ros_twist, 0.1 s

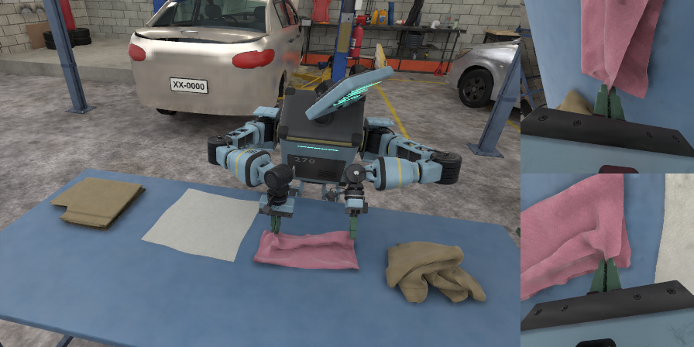R 584 -108 865, 4 0 -100, 0 -100 0, 3. L 556 155 867, 61 9 -79, -79 2 -61, 2. Base. Camera 1420 2 1588, -84 -17 -51, -21 98 2

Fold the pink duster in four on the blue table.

right_twist: {linear: {x: -0.068, y: -0.004, z: -0.044}, angular: {x: 0.02, y: 0.06, z: -0.01}}
right_gripper: {position: 0.000}
left_twist: {linear: {x: -0.074, y: -0.009, z: -0.052}, angular: {x: 0.05, y: -0.28, z: 0.01}}
left_gripper: {position: 0.005}
cmd_vel: {linear: {x: 0.000, y: 0.000}, angular: {z: 0.00}}
